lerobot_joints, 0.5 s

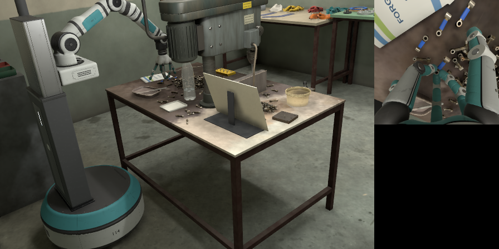R joints -7 57 79 -1 45 101, 682 77 54, -1 -1 -100, -6 -100 1, 7, tips 0 -11 146, 91 -29 144, 6 9 146, -7 10 146, -96 -31 142. Torso joints 659. Base. Camera -489 -1823 728, 51 75 -42, 80 -60 -9
{"j1.pos": -7.1, "j2.pos": 56.6, "j3.pos": 78.9, "j4.pos": -0.6, "j5.pos": 44.8, "j6.pos": 101.3, "grip.pos": 4, "thumb_x.pos": 0.0, "thumb_y.pos": -11.3, "thumb_z.pos": 145.7, "index_x.pos": 91.5, "index_y.pos": -29.4, "index_z.pos": 144.4, "middle_x.pos": 6.5, "middle_y.pos": 9.4, "middle_z.pos": 145.8, "ring_x.pos": -6.7, "ring_y.pos": 9.5, "ring_z.pos": 145.5, "little_x.pos": -96.3, "little_y.pos": -31.5, "little_z.pos": 142.2, "t1.pos": 659.4, "forward.pos": 0.0, "left.pos": 0.0, "turn_left.pos": 0.0}

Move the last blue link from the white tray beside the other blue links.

{"j1.pos": -9.1, "j2.pos": 60.5, "j3.pos": 73.7, "j4.pos": -0.1, "j5.pos": 45.7, "j6.pos": 116.3, "grip.pos": 0, "thumb_x.pos": 0.0, "thumb_y.pos": -1.7, "thumb_z.pos": 140.6, "index_x.pos": 91.1, "index_y.pos": -29.2, "index_z.pos": 144.6, "middle_x.pos": 1.3, "middle_y.pos": 1.9, "middle_z.pos": 141.8, "ring_x.pos": -2.3, "ring_y.pos": 3.1, "ring_z.pos": 141.4, "little_x.pos": -95.9, "little_y.pos": -31.4, "little_z.pos": 142.4, "t1.pos": 659.5, "forward.pos": -0.1, "left.pos": -0.2, "turn_left.pos": 0.0}
